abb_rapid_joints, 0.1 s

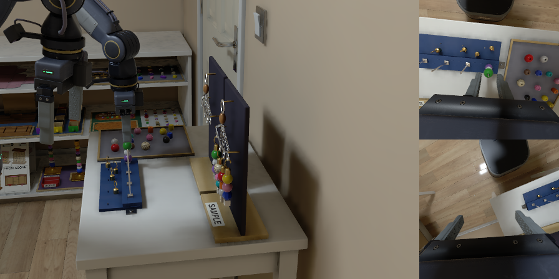R joints 1 7 -4 99 -19 80 18, 377 -312 268, -11 2 -99, 30 95 -2, 110. L joints -21 45 -3 93 -22 50 35, 486 66 93, 0 0 -100, -1 100 0, 32. Torso joints 515. Base. Camera 486 -1196 594, 15 91 -38, 99 -16 0
T_ROB_R: MoveAbsJ [1.1,6.8,-4.0,98.5,-19.3,80.3,18.0], vmax, fine, tool0;
T_ROB_R: g_MoveTo 110.0;
T_ROB_L: MoveAbsJ [-21.5,45.3,-3.5,93.2,-22.1,50.1,34.7], vmax, fine, tool0;
T_ROB_L: g_MoveTo 31.9;
Set_torso [515.4];
Set_base [0.0,0.0,0.0];

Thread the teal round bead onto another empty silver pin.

T_ROB_L: MoveAbsJ [-19.9,43.3,-4.6,94.1,-21.1,50.3,35.6], vmax, fine, tool0;
Set_base [0.2,0.0,0.0];
